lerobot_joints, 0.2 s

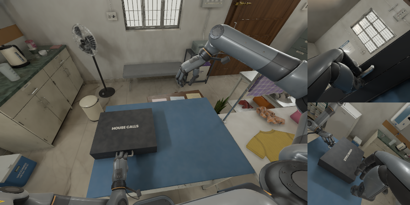R joints 56 79 -41 96 121 -79 -52, 562 -271 402, 0 0 -100, 13 99 0, 25, tips 17 26 124, 25 68 125, 6 68 125, -13 40 66. L joints 32 42 -113 93 -62 -94 137, 390 97 73, 77 -6 -64, -64 2 -77, 0, tips 16 -37 124, 24 -55 126, 6 -50 125, -14 -43 56. Torso joints 793. Base. Head -11 46. Camera 130 -15 749, 68 -14 -72, -20 -98 0
{"right_j1.pos": 56.4, "right_j2.pos": 78.8, "right_j3.pos": -40.6, "right_j4.pos": 96.4, "right_j5.pos": 121.0, "right_j6.pos": -79.1, "right_j7.pos": -52.3, "right_grip.pos": 26, "right_thumb_x.pos": 16.7, "right_thumb_y.pos": 25.9, "right_thumb_z.pos": 123.5, "right_index_x.pos": 25.4, "right_index_y.pos": 67.9, "right_index_z.pos": 124.7, "right_middle_x.pos": 5.6, "right_middle_y.pos": 67.6, "right_middle_z.pos": 124.6, "right_ring_x.pos": -13.1, "right_ring_y.pos": 40.4, "right_ring_z.pos": 66.5, "left_j1.pos": 31.6, "left_j2.pos": 42.1, "left_j3.pos": -112.6, "left_j4.pos": 93.5, "left_j5.pos": -62.5, "left_j6.pos": -94.4, "left_j7.pos": 137.4, "left_grip.pos": 0, "left_thumb_x.pos": 15.8, "left_thumb_y.pos": -36.9, "left_thumb_z.pos": 123.5, "left_index_x.pos": 24.1, "left_index_y.pos": -54.6, "left_index_z.pos": 126.1, "left_middle_x.pos": 5.6, "left_middle_y.pos": -50.3, "left_middle_z.pos": 124.8, "left_ring_x.pos": -13.6, "left_ring_y.pos": -43.1, "left_ring_z.pos": 56.3, "t1.pos": 792.8, "forward.pos": 0.0, "left.pos": 0.0, "turn_left.pos": 0.0, "pan.pos": -11.5, "tilt.pos": 45.8}

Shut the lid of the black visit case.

{"right_j1.pos": 56.3, "right_j2.pos": 79.1, "right_j3.pos": -40.5, "right_j4.pos": 96.7, "right_j5.pos": 121.1, "right_j6.pos": -79.0, "right_j7.pos": -52.3, "right_grip.pos": 26, "right_thumb_x.pos": 16.8, "right_thumb_y.pos": 25.5, "right_thumb_z.pos": 123.8, "right_index_x.pos": 25.4, "right_index_y.pos": 68.3, "right_index_z.pos": 124.8, "right_middle_x.pos": 5.6, "right_middle_y.pos": 68.3, "right_middle_z.pos": 124.4, "right_ring_x.pos": -13.4, "right_ring_y.pos": 40.4, "right_ring_z.pos": 66.6, "left_j1.pos": 31.3, "left_j2.pos": 42.1, "left_j3.pos": -112.8, "left_j4.pos": 94.0, "left_j5.pos": -62.5, "left_j6.pos": -94.6, "left_j7.pos": 136.5, "left_grip.pos": 0, "left_thumb_x.pos": 15.8, "left_thumb_y.pos": -35.9, "left_thumb_z.pos": 122.5, "left_index_x.pos": 24.1, "left_index_y.pos": -55.4, "left_index_z.pos": 125.1, "left_middle_x.pos": 5.6, "left_middle_y.pos": -51.5, "left_middle_z.pos": 123.7, "left_ring_x.pos": -13.5, "left_ring_y.pos": -43.2, "left_ring_z.pos": 56.3, "t1.pos": 792.7, "forward.pos": 0.0, "left.pos": 0.0, "turn_left.pos": 0.0, "pan.pos": -11.4, "tilt.pos": 45.8}
